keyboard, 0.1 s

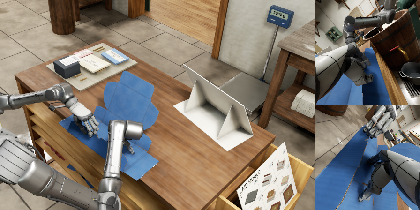R -113 1174 1145, 14 97 17, -68 -3 73, 104, tips 9 -11 132, 25 113 135, 7 114 135, -11 113 132. L -280 1125 1172, 26 94 -21, -76 34 55, 31, tips 15 -28 133, 25 -74 135, 6 -76 135, -11 -78 131. Base. Camera 1189, 3 63 78, 100 -5 0

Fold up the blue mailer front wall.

R> x10 middle -1 0 1 L> d1 f6 w1 z7
